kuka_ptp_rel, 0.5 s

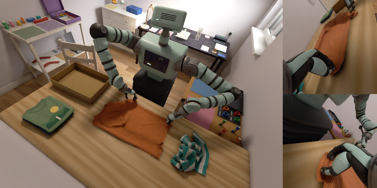R joints 122 40 -136 118 7 24 54, 327 -48 28, -1 2 -100, -44 90 2, 36, tips 13 15 104, 18 64 106, 3 64 105. L joints 2 82 -10 136 84 -58 26, 349 275 30, 0 0 -100, -77 64 0, 0, tips 13 -38 102, 17 -44 104, 4 -46 104. Torso joints 266. Base. Camera 873 245 794, -62 -24 -75, -49 86 12

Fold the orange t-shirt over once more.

R: PTP_REL {A1 -0.15, A2 -1.18, A3 -0.15, A4 -1.75, A5 -2.52, A6 3.37, A7 -1.62}
R: GRIP(36.4)
